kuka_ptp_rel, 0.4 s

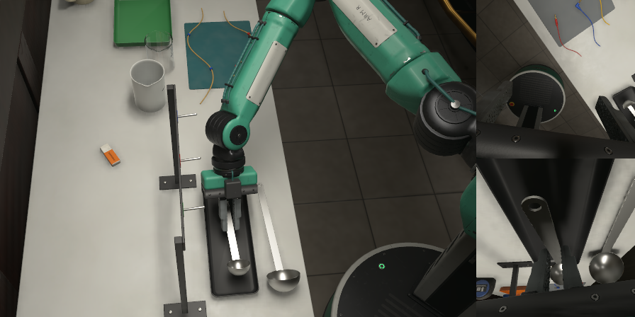R joints 69 113 -101 121 119 -34 110, 351 -506 53, 43 43 -79, -77 64 -8, 15. L joints 103 2 -76 74 -81 107 -104, 570 -98 357, 0 0 -100, 0 -100 0, 110. Torso joints 603. Camera 793 -195 1120, -46 -32 -83, -63 78 5

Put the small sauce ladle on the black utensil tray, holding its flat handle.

R: PTP_REL {A1 2.97, A2 -1.40, A3 -6.90, A4 -2.91, A5 8.71, A6 3.18, A7 -5.09}
R: GRIP(0.0)
L: PTP_REL {A1 -0.01, A2 0.04, A3 0.01, A4 0.05, A5 0.00, A6 0.00, A7 0.01}
